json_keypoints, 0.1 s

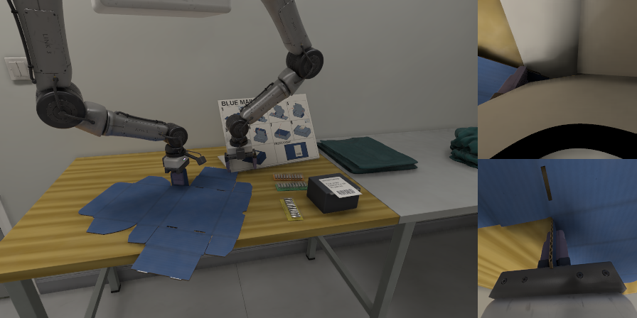R -100 25 27, 1 1 -100, 73 -69 0, 2. L -79 277 30, -5 14 -99, 45 89 10, 94. Base. Camera 739 -236 480, -78 48 -40, 52 85 -1
{"right": {"points": [-101.0, 24.0, 146.6, -107.6, 32.6, 26.5, -91.5, 17.3, 26.6]}, "left": {"points": [-73.6, 260.8, 148.5, -53.9, 328.1, 35.7, -105.0, 226.9, 23.9]}, "base": [0.0, 0.0, 0.000]}

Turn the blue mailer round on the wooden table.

{"right": {"points": [-101.7, 6.9, 134.9, -107.8, 3.6, 14.7, -93.6, -10.4, 16.0]}, "left": {"points": [-69.9, 283.5, 144.1, -50.7, 349.9, 30.7, -102.4, 248.9, 20.1]}, "base": [0.0, -0.1, 0.000]}
